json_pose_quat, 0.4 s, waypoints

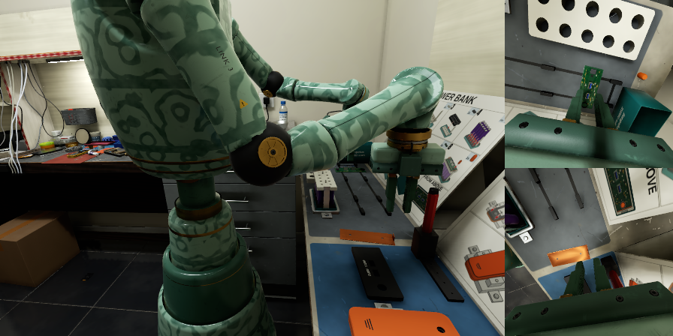R 440 -180 80, 1 0 -100, 96 -28 1, 18. L 483 229 52, 1 0 -100, 14 99 0, 22. Base. Camera 173 -648 338, -3 94 -33, 100 1 -6
{"right": {"position": [0.440, -0.180, 0.080], "rotation": [0.003, 0.799, 0.601, 0.002], "gripper": 0.018}, "left": {"position": [0.483, 0.229, 0.052], "rotation": [0.005, 0.070, 0.998, 0.001], "gripper": 0.022}, "base": [0.000, 0.000, 0.000]}

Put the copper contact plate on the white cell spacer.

{"right": {"position": [0.439, -0.179, 0.017], "rotation": [0.002, 0.799, 0.601, 0.002]}, "left": {"position": [0.483, 0.228, 0.051], "rotation": [0.005, 0.071, 0.997, 0.001]}}
